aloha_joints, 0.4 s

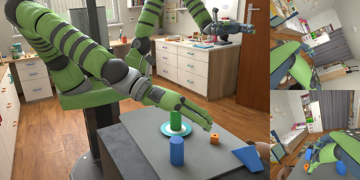R joints 3 48 21 89 -10 -8 19, 803 27 81, 20 69 -69, 98 -7 21, 43, tips 15 12 146, 23 70 144, 6 71 144. L joints 36 -1 -7 134 115 61 -59, 537 414 258, 67 -73 9, -74 -66 14, 118, tips 15 27 141, 23 -110 144, 6 -110 144. Torso joints 444. Camera 1176 -299 364, -86 36 -36, 42 91 -8
[0.628, -0.012, -0.118, 2.344, 2.000, 1.060, -1.029, 1.00, 0.015, 0.027, 0.141, 0.023, -0.110, 0.144, 0.006, -0.110, 0.144, 0.056, 0.838, 0.366, 1.553, -0.168, -0.140, 0.335, 0.37, 0.015, 0.012, 0.146, 0.023, 0.070, 0.144, 0.006, 0.071, 0.144, 0.444]

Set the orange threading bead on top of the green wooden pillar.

[0.629, -0.012, -0.118, 2.344, 1.999, 1.062, -1.028, 1.00, 0.015, 0.027, 0.141, 0.023, -0.110, 0.144, 0.006, -0.110, 0.144, 0.130, 0.914, 0.451, 1.513, -0.238, -0.131, 0.313, 0.37, 0.015, 0.011, 0.146, 0.023, 0.071, 0.144, 0.006, 0.070, 0.144, 0.444]
